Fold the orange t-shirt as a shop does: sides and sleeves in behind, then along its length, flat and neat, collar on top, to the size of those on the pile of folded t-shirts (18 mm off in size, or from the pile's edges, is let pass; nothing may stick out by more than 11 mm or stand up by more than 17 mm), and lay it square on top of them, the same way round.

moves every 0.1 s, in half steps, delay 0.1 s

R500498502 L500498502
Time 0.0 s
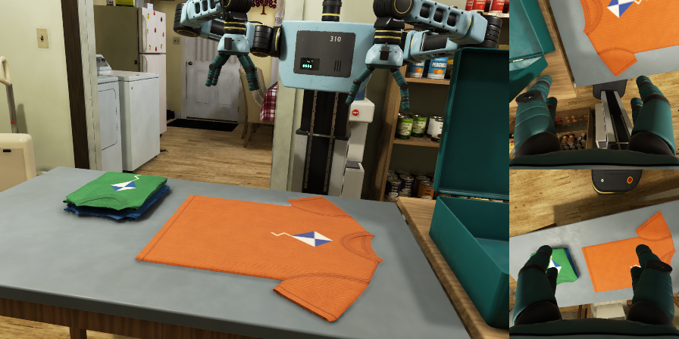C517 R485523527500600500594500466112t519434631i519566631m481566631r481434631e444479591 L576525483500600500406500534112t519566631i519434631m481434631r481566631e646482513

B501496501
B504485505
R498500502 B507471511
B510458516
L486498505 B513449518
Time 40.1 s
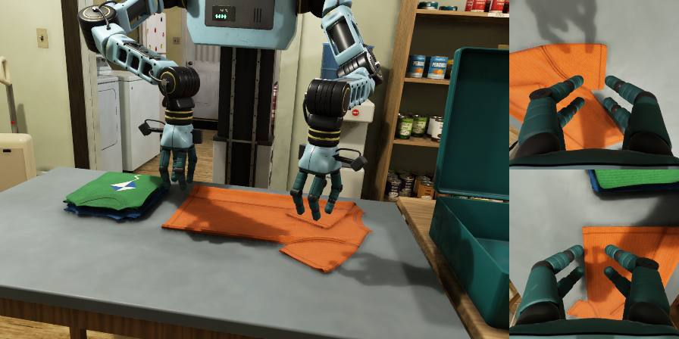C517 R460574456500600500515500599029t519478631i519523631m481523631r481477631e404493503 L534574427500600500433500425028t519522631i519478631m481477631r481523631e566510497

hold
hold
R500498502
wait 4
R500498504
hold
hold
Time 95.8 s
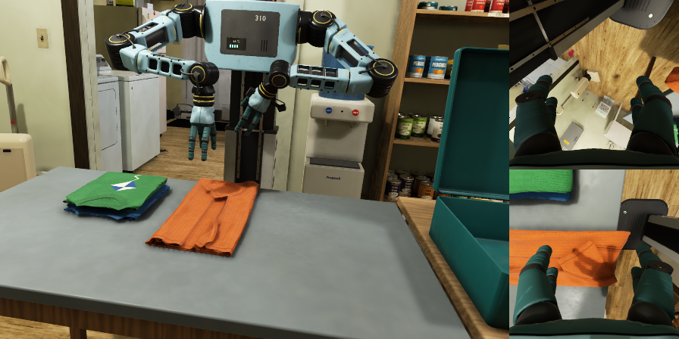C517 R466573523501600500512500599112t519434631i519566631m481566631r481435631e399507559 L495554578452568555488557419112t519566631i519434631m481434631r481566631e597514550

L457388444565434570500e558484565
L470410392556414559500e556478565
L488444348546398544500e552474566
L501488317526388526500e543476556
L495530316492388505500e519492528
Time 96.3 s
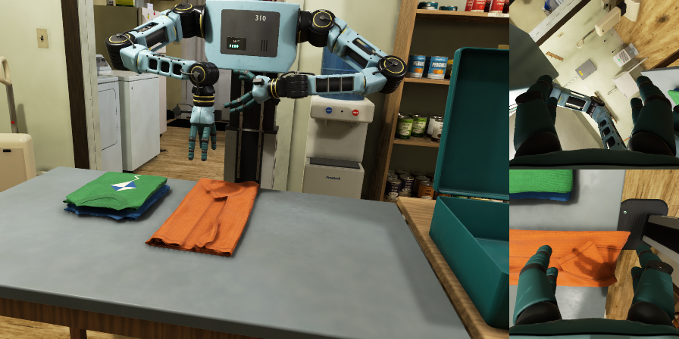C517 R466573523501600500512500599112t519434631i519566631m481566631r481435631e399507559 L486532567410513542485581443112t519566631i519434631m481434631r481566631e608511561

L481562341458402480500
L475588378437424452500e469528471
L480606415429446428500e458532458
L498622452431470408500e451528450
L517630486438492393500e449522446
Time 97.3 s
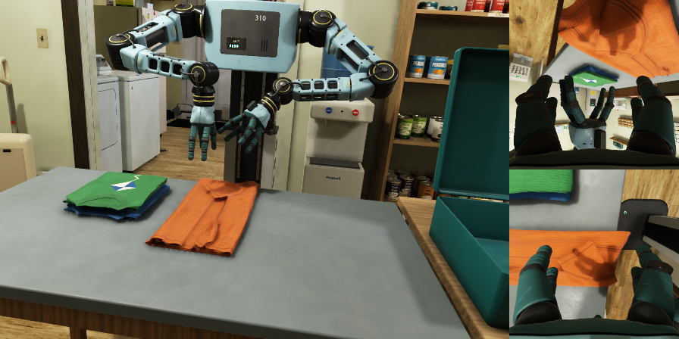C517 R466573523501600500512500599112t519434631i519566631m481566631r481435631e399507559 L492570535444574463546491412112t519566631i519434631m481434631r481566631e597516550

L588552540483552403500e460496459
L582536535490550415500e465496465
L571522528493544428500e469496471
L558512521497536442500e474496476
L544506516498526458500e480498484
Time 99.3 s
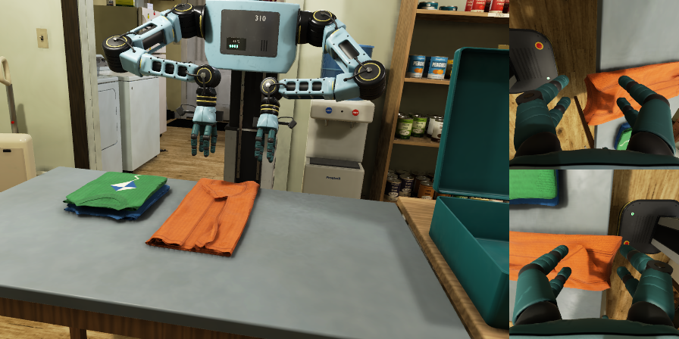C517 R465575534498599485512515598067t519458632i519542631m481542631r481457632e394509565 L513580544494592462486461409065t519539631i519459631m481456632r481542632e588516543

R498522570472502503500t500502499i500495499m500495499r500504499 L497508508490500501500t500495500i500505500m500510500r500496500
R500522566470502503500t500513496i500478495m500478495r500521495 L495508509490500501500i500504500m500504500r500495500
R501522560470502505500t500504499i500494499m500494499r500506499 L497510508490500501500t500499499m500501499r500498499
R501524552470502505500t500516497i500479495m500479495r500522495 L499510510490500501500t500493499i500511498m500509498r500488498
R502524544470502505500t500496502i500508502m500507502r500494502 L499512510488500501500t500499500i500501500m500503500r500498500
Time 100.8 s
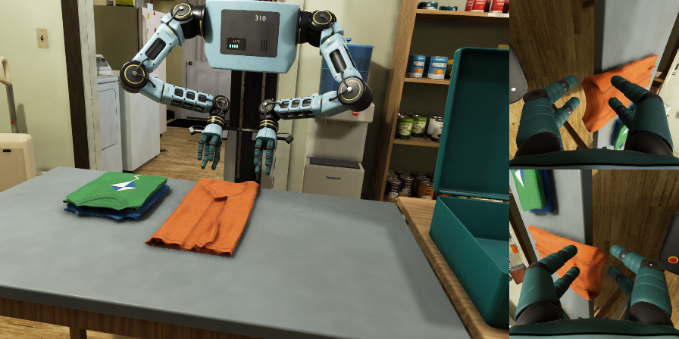C517 R466592557489570430511571570045t519469631i519530631m481530631r481470631e402530579 L512592549490570429490429431045t519531631i519469631m481470631r481530631e579530551

R503534510470498505500e519538551 L501538512470500505500e495538557
R501532508468498505500e519534551 L501534510470500505500e497536556
R500532504468498505500e520532548 L503532506470500505500e495532555
R500530504470500505500e526528538 L500530504470502505500e490528545
R500528502472500505500e527524528 L500528502472502505500e488524541
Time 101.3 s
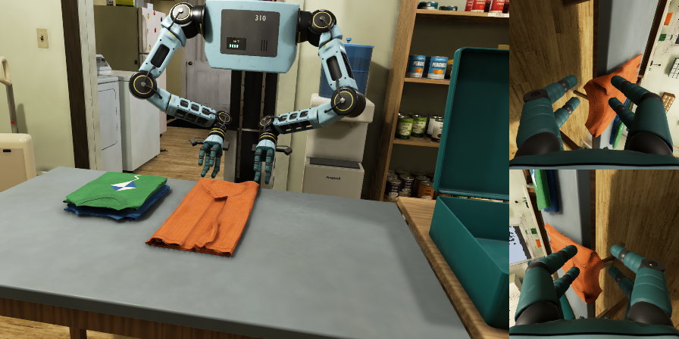C517 R466599557487553416508585553045t519469631i519530631m481530631r481470631e407537588 L512599550488554417492416447045t519531631i519469631m481470631r481530631e578537562

R500524500476500502500e526520522 L500524500474500504500e485520537
R500520498478500502500e524518522 L500520498478500504500e487518533
R500518498482500502500e518514522 L500516498480500502500e486514525
R500514498484500501500e516512521 L500514498484500501500
R500510500488500503500e512510517 L500512498488500501500
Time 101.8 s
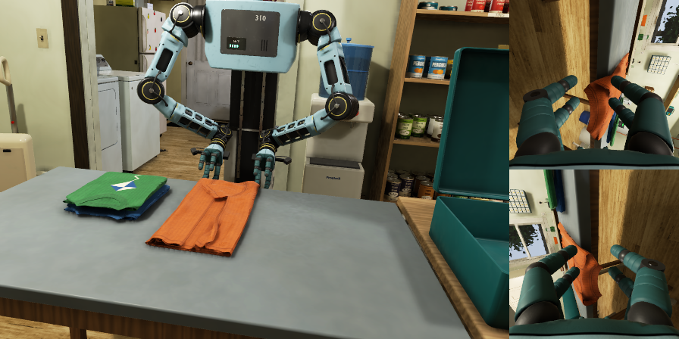C517 R466603557486539409506592539045t519469631i519530631m481530631r481470631e412540593 L512603550486539409494408462045t519531631i519469631m481470631r481530631e575541568

R500508500490500503500 L500508498492500501500
hold
L500502500
R500500500
hold
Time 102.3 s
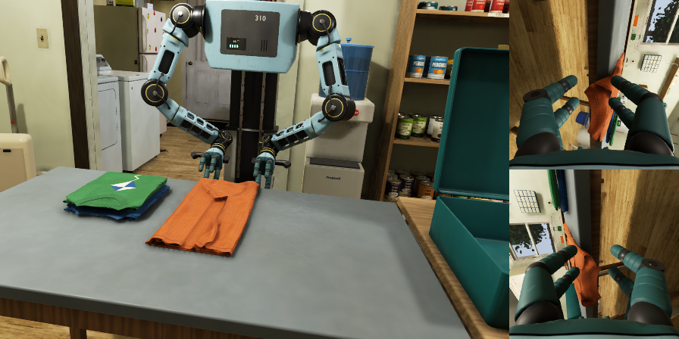C517 R466604557486534407505594534045t519469631i519530631m481530631r481470631e413541594 L512604549486534407495406466045t519531631i519469631m481470631r481530631e574542569

hold
Rt500489500i500512500m500512500r500488500 L500500502498500500500t500512500i500488500m500488500r500512500
R500500502498500500500t500487500i500513500m500513500r500487500 L500500502496500500500m500487500r500513500
R500498500494500501500 L500500502494500503500t500510500r500511500
R500498500492500501500 L500500500492500503500
R498496498488500501500 L500500498488500503500
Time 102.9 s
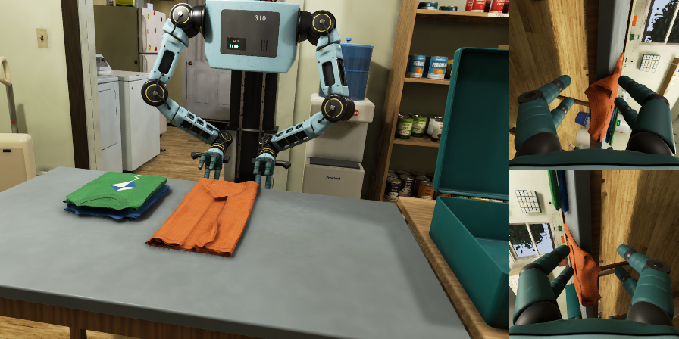C517 R466604556486533407505594533067t519458632i519541631m481541631r481459631e413542594 L512605549486533407495406467066t519542631i519459631m481459631r481541631e573542570

R498496498486500501500e507504511 L500502498486500501500e491506517
R498496496484500501500 L500502496484500501500
R499496494484500501500e512506517 L499502494484500501500e492508523
R499498492482500504500 L499500490482500502500
R499498488482500504500 L499500488482500502500
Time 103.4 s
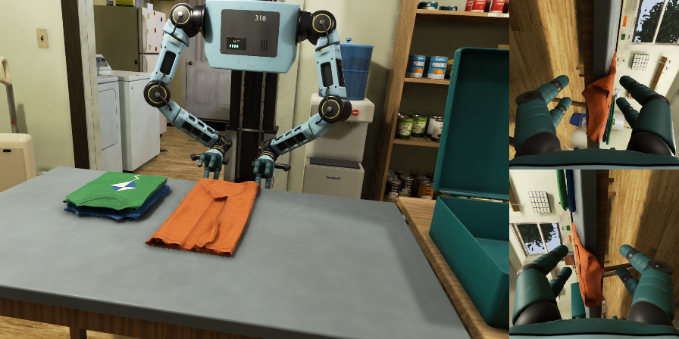C517 R465603555485523404504597523070t519457631i519543631m481543631r481457631e416543597 L512605548486523404497403477069t519543631i519458631m481457631r481543631e571543573

R497500486484500503500 L499500484484500503500
R496500482488500501500 L496502482488500503500
R496500476492500501500 L496502476492500501500
R495500468 L495500468494500501500
R495500464496500500500 L495500462
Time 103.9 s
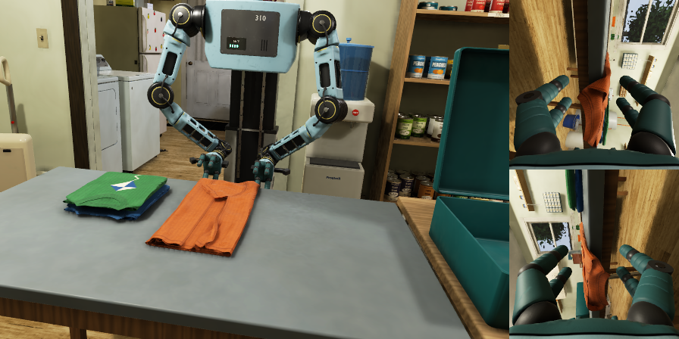C517 R465603552485514402502599514070t519457631i519543631m481543631r481457631e418544596 L511605545485514402498401486069t519543631i519458631m481457631r481543631e568544574

R495500462 L494500460
R495500464 L495500462
R495498468 L497498466
R496498474 L498498474
R498498480 L498500480
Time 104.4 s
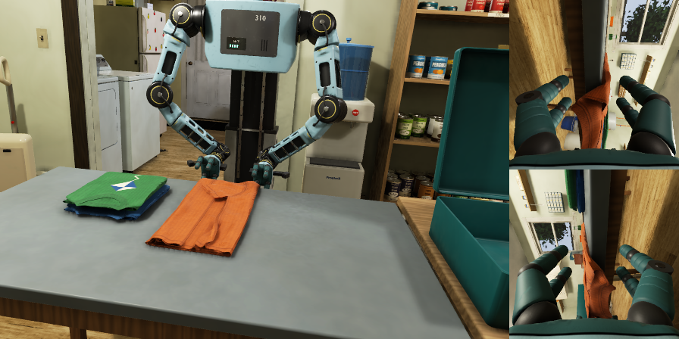C517 R464603544485513402502599512070t519457631i519543631m481543631r481457631e418543593 L510605537485513402498401488069t519543631i519458631m481457631r481543631e568543571

L499500488498500500500
hold
R500500500
hold
hold
hold
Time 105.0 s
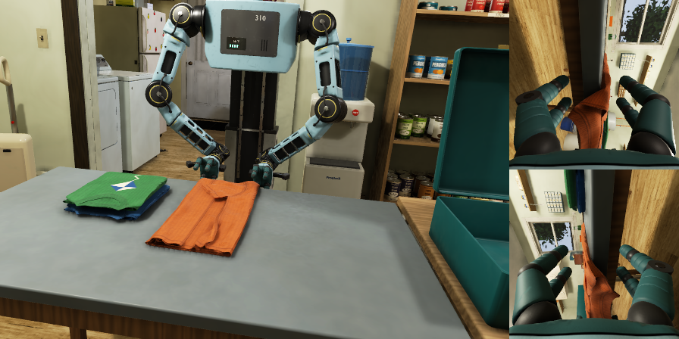C517 R463603542485513402502599512070t519457631i519543631m481543631r481457631e418543593 L510605535485512402498401488069t519543631i519458631m481457631r481543631e568543570

R500498502 L500498502
R500496502 L500494502
R500492502 L500492502
R500490502 L500488502
R500488502 L500486502
R500486502 L500484504
R500484502 L501482506
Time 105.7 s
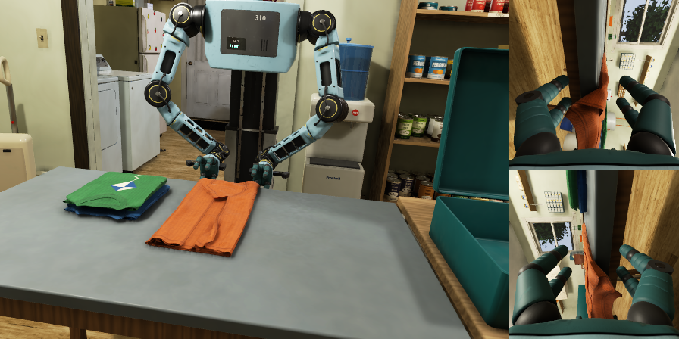C517 R463602542485513402502599513070t519457631i519543631m481543631r481457631e417542593 L510603535485512402498401488069t519543631i519458631m481457631r481543631e569543570

R500482502 L501480510
R500480504 L501480512
R500480504 L503480512
R500480504 L503480512
R500482502 L503478510
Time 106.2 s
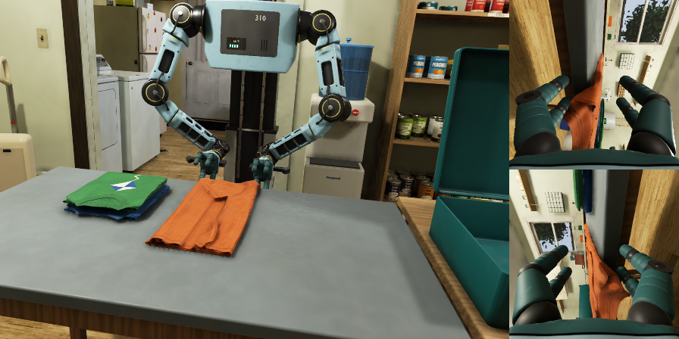C517 R463598543485513402502599513070t519457631i519543631m481543631r481457631e414541592 L510600536485512402498401488069t519543631i519458631m481457631r481543631e571542569

R500482502 L501478508
R500482502 L500476504
R500482502 L500478502
R500484502 L500480498
R500486502 L500484496
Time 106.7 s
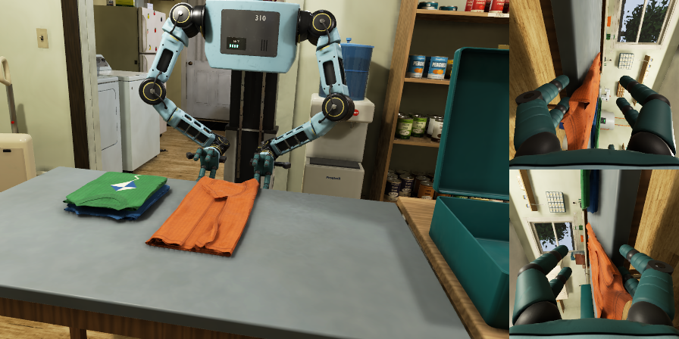C517 R463595543485513402502599513070t519457631i519543631m481543631r481457631e412540592 L510595537485512402498401488069t519543631i519458631m481457631r481543631e573541568

R500488500 L500488496
L500492496
R500494500 L500494496
hold
hold
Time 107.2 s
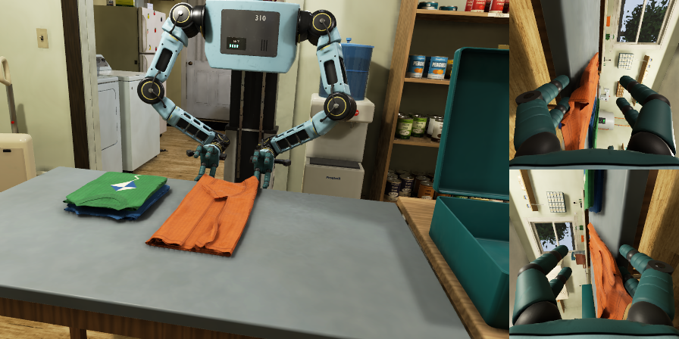C517 R463593543485513402502599513070t519457631i519543631m481543631r481457631e411540592 L510593536485512402498401488069t519543631i519458631m481457631r481543631e574540567

hold
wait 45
R500498500t500505500i500494500m500494500r500506500 Lt500494500i500506500m500506500r500494500
Rt500511500i500488500m500488500r500512500 L498498500t500488500i500512500m500512500r500488500
Rt500511500i500488500
R500500500t500511500i500490500m500490500r500511500 L498500500t500497500i500506500m500507500r500493500
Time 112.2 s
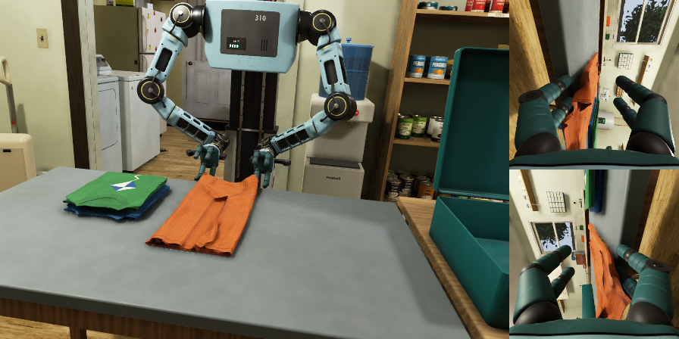C517 R463593543485513402502599513056t519464632i519536631m481536631r481464631e411540592 L510593536485512402498401488054t519535631i519464631m481464631r481536631e575540567

Rt500508498i500487498m500487498r500513498 L498502500t500491499i500513498m500513498r500487498
R500502500t500504500i500496500m500496500r500504500 Lt500496500i500504500m500505500r500496500
Rt500511497i500484496m500484496r500515496 L498502498t500488497i500517496m500517496r500483496
R500502500t500499501i500502501m500502501r500498501 Lt500501500i500498500m500499500r500501500
Ri500504501r500496501 Lm500497501
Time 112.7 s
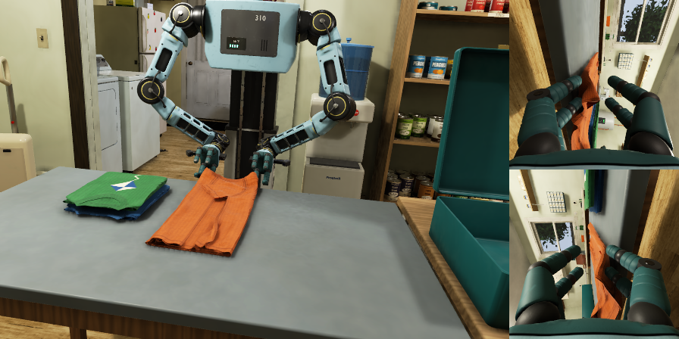C517 R463593542485513402502599512028t519477630i519521630m481521630r481478630e411540591 L510593536485512402498401488029t519524630i519478630m481478630r481522630e574541567

R500502500 L500500498
Rt500498500m500504500 L500502498m500496501r500504501
R502500498 L500502496
R502500498
L498500496
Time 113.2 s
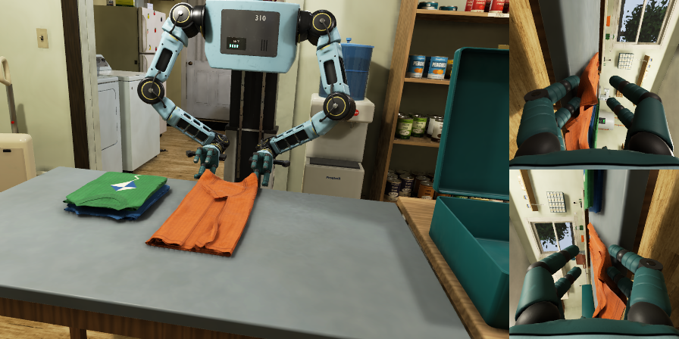C517 R463593542485513402502599513040t519472631i519528631m481528631r481472631e411540591 L509593535485512402498401488040t519528631i519472631m481472631r481528631e574541567

R500500498 L498500496
R500500498 L498498496
R500498498 L500498496
R500498498 L500496496
R500496498 L499496494
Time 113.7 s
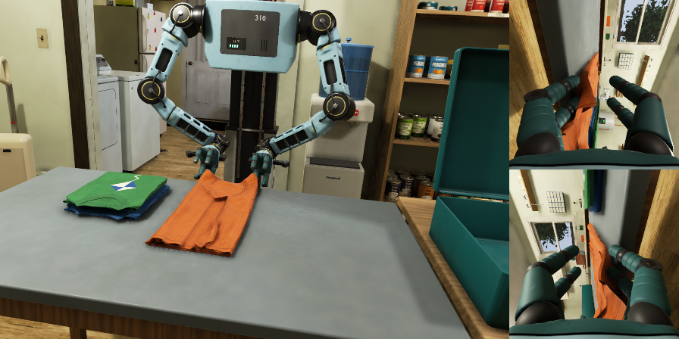C517 R463593541485513402502599513040t519472631i519528631m481528631r481472631e411540591 L509593534485512402498401488040t519528631i519472631m481472631r481528631e574540566

R500498496
R500498496 L499498494
R500498496 L500498496
L500498496
hold
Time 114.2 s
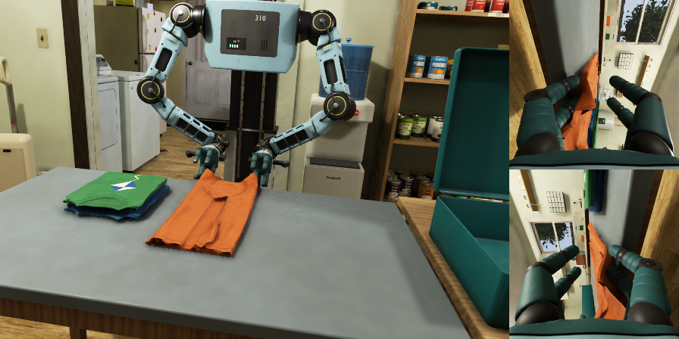C517 R463593540485513402502599512040t519472631i519528631m481528631r481472631e411540591 L509593533485512402498401488040t519528631i519472631m481472631r481528631e574540566

hold
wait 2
R502500500t500505500i500495500m500495500r500506500 L500500500502500500500t500495500i500504500m500505500r500495500e497498492
R502500498502500500500 L498500498504500500500
R502500498504500500500t500505500i500495500 L498502496t500495500i500504500m500505500r500495500
R500502496506500499500t500505500i500495500m500496500r500506500 L498504496506500499500t500495500i500504500m500505500r500495500
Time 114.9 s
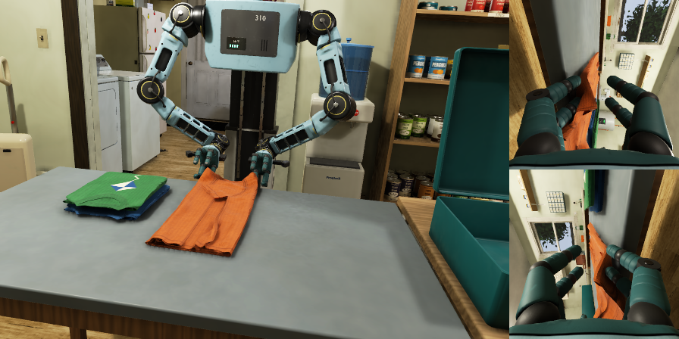C517 R463593540485514402502599513031t519477631i519524631m481524631r481477631e411540591 L509593532485513402498401487032t519524631i519475631m481476631r481523631e574540565

R500504498506500499500t500505500i500495500m500496500r500506500 L498504496t500495500i500504500m500505500r500495500
R500504498506500499500t500505500i500495500m500496500r500506500 L498504498506500499500t500495500i500504500m500505500r500495500
R500504498t500505500i500495500m500496500r500506500 L500504498506500499500t500495500i500504500m500505500r500495500
R502504500504500500500t500505500i500495500m500496500r500506500 L500504500506500499500t500495500i500504500m500505500r500495500
R502506500506500499500t500505500i500495500m500496500r500506500 L500504500506500499500t500495500m500505500r500495500
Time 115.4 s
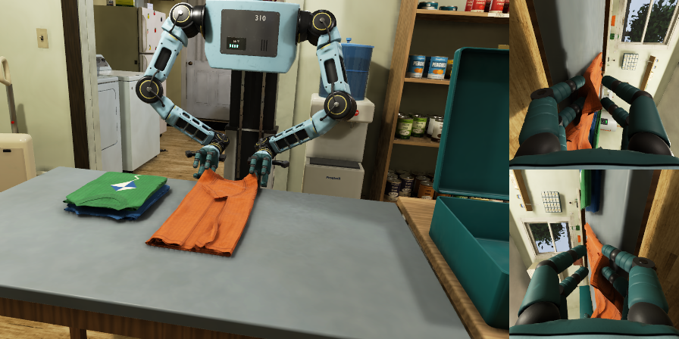C517 R463594539485517403502599517018t519483631i519517631m481519631r481484631e410539590 L508594531485517403498401483020t519517631i519480631m481482631r481517631e574540564

R502506502t500505500i500495500m500496500r500506500 L500506502t500495500i500504501m500505500r500495500
R500506502506500499500t500505500i500495500m500496500r500506500 L500506502506500497500t500495500m500505500r500495500
R500506502506500499500t500505500i500495500m500496500r500506500 L500506502t500495500i500504500m500505500r500495500
Rt500505500i500495500m500501500r500506500 L500506502506500497500t500495500i500505500m500505500r500495500
R500504502506500497500t500505500i500495500r500506500 L500504502506500499500t500495500i500505500m500505500r500495500
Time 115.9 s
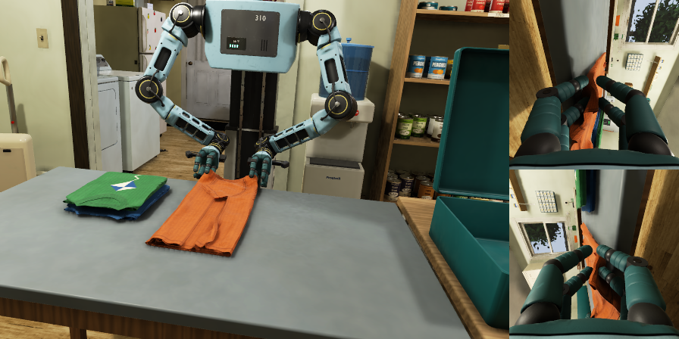C517 R463595539485521403503598521003t519491631i519510631m481514631r481493631e410539590 L508595531486521403497402480008t519509631i519485631m481489631r481511631e574539564

R500506502t500505500i500495500r500506499 L500504504t500495500i500505500m500506500r500495500
R500506504506500499500t500505500i500495500 L500504504504500500500t500495500i500505500m500507499r500494499
R500506504t500506499i500494499e499498494 L500506504504500500500t500495500i500505500m500508499r500493499
Rt500505499i500493499r500503500 Lt500496500i500506500m500504499r500497499
Rt500506497i500490496m500494498r500507497 Li500507499m500504498
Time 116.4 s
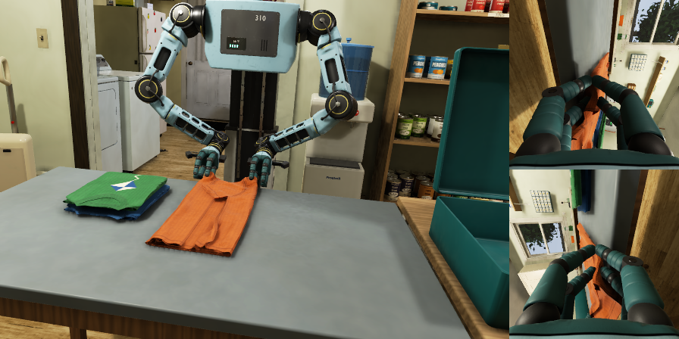C517 R463597539485524404503597524000t519496632i519508633m481516631r481497631e410539590 L508597531486524404496403477000t519503632i519490632m481491633r481509633e575539564

Rt500515492i500476487m500479492r500521488 Li500508499
Rt500525484i500463473m500465480r500534474 Li500509498
Rt500530478i500456462m500458470r500540463 Lt500493497i500509496m500511496r500490496
Ri500457462 Lt500484491i500523486m500525487r500476487
Lt500474483i500536473m500538474r500463474
Lt500469476i500543462m500545462r500456463
Lt500470477
hold
Lt500471478
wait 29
R500498500502500500500 L500498502502500500500
R500496500506500497500 L500496500506500499500
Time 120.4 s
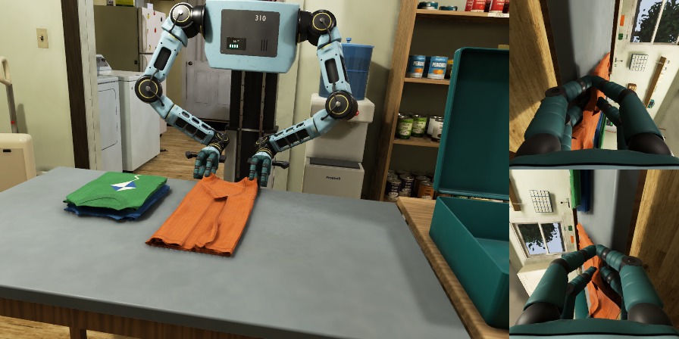C517 R463597539485524404503597524000t519498631i519507632m481515631r481498631e410539590 L508597531486524404496403476000t519501631i519493632m481492632r481509632e575539564

R500494500508500497500 L500494500508500499500
R500492500512500497500 L500492500512500499500
R500490500514500499500 L502490500514500497500
R500488500516500499500 L502488500516500497500
R500486498518500498500 L500488500518500496500
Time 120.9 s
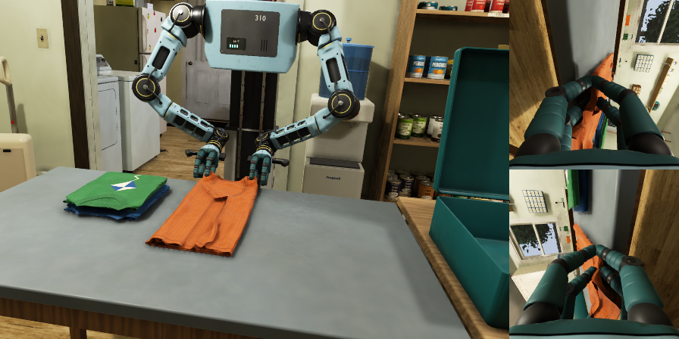C517 R463596539486532406505595531000t519498631i519507632m481515631r481498631e407537589 L508596531486531406495405469000t519501631i519493632m481492632r481509632e577538563

R498484498520500498500 L500486500520500498500
R500484498522500496500r500540463 L500484500522500498500
R500484498522500496500 L502484498522500498500
R500482498522500496500 L502482498522500496500
R500482498522500496500 L502482498522500496500
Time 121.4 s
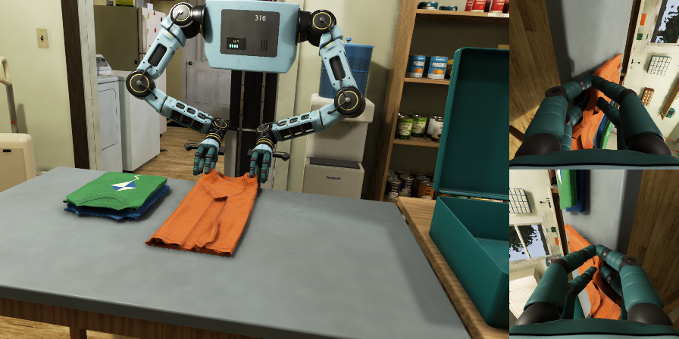C517 R463593538486544411507590543000t519498631i519507632m481515631r481499631e403535588 L508594531487543411494410457000t519501631i519493632m481492632r481509632e581535561

R500480496522500496500 L500480500522500496500
R500480496524500498500 L500480500524500498500
R500480498524500498500 L500482500524500498500
R500480498524500496500 L500480498524500498500
R500480498522500496500 L500480498522500496500
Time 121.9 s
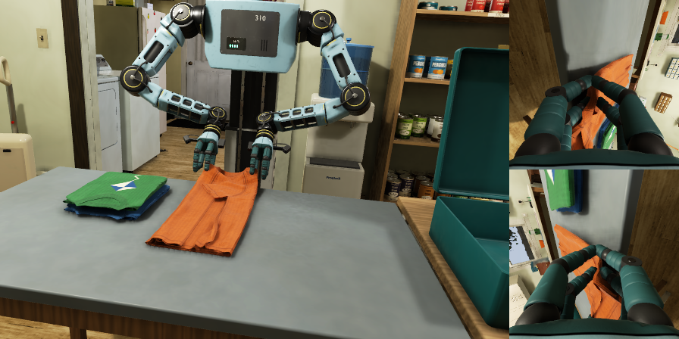C517 R463590538487558419509582557000t519498631i519507632m481515631r481499631e399531587 L508590531488557419492418443000t519501631i519493632m481492632r481509632e585532559

R500480496522500496500m500458469 L500480498522500496500
R498480496522500498500 L500480500522502496500
R498480496524500498500 L502478498524500496500
R500478498524500496500 L502478498524500496500e508480479
R500478498524500496500 L500478500524500498500
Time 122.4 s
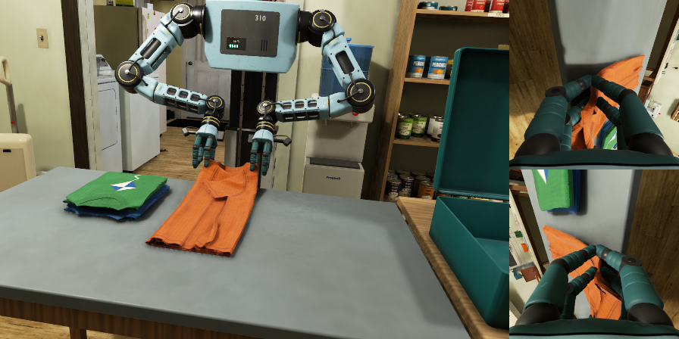C517 R463586537489571430511570570000t519498631i519507632m481515631r481499631e396528585 L509586530490571430489429430000t519501631i519493632m481492633r481508632e587529556

R500476498522500496500 L500476500522500498500
R498476496522500496500 L500476500522500496500
R500476498522500496500 L500474498522500496500
R500474498524500498500 L502474498524500496500
R500474498524500498500 L500474500524500498500
